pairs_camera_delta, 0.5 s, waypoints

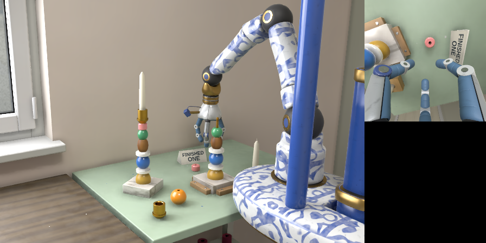R 98 73 1636, -4 95 30, 22 -28 93, 49, tips 0 -33 147, 28 16 147, -28 16 147. Base. Camera 613, 1 -97 -26

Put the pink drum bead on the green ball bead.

position x=-45 y=+68 z=+27 rotation rx=-2.5 ry=+17.3 rz=+3.5 grip=+1 thumb thumb_x=+0 thumb_y=+0 thumb_z=+0 index index_x=+0 index_y=+0 index_z=+0 middle middle_x=+0 middle_y=+1 middle_z=+0 | base forward=+0 left=+0 turn_left=+0.0
